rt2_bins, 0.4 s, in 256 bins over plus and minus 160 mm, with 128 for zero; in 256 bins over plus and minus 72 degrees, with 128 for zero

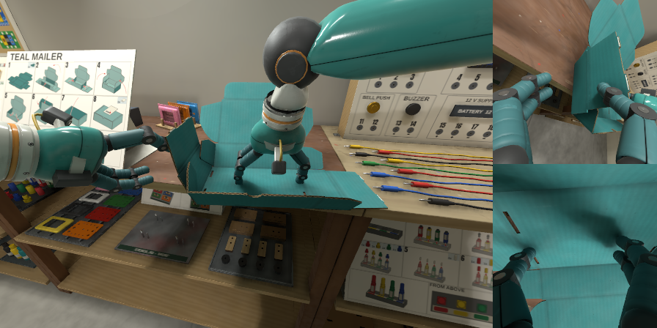R 528 -29 861, 36 4 -93, -1 100 4, 113, tips 0 -65 145, 12 64 147, -12 64 147. L 478 184 919, 77 -44 -46, 2 -71 71, 64, tips 0 41 145, 12 -40 147, -12 -40 147. Base. Head 3 29. Camera 198 5 1071, 88 4 -48, 5 -100 0

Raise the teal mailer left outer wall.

0 128 128 128 128 128 128 34 128 128 128 128 128 127 128 128 128 152 89 126 129 131 125 121 128 129 128 128 128 128 128 128 128 128 128 128 128 128
